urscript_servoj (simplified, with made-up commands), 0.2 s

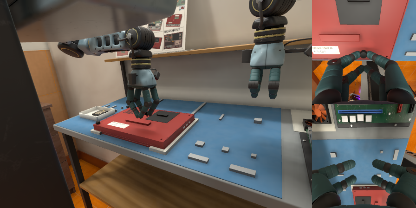R joints 85 64 -109 125 -105 72 63, 370 -227 929, 0 0 -100, -100 0 0, 30, tips 19 -23 109, 19 23 109, -19 23 109, -19 -23 109. L joints 56 39 -92 128 -117 88 0, 257 84 895, -14 0 -99, 0 -100 0, 10, tips 19 12 131, 19 -14 131, -19 -5 130, -19 6 130. Torso joints 780. Base. Camera -114 -250 1073, 76 57 -30, 57 -81 -11
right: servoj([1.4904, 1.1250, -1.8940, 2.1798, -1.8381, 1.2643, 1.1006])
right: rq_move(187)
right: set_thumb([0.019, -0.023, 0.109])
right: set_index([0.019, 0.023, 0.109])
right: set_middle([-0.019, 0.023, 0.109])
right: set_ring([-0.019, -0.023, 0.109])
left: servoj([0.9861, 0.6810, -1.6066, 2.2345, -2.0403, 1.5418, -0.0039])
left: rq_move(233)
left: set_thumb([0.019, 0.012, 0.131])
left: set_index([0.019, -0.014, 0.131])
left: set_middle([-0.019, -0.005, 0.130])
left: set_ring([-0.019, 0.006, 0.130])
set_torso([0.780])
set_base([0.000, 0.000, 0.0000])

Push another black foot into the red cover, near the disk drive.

right: servoj([1.4902, 1.1259, -1.8940, 2.1800, -1.8380, 1.2632, 1.0999])
right: set_thumb([0.019, -0.022, 0.108])
right: set_index([0.019, 0.023, 0.108])
right: set_middle([-0.019, 0.023, 0.108])
right: set_ring([-0.019, -0.024, 0.108])
left: servoj([0.9374, 0.4466, -1.6455, 2.1727, -2.1014, 1.5875, 0.1655])
left: rq_move(255)
left: set_thumb([0.019, 0.000, 0.125])
left: set_index([0.019, 0.006, 0.122])
left: set_middle([-0.019, 0.011, 0.121])
left: set_ring([-0.019, -0.011, 0.121])
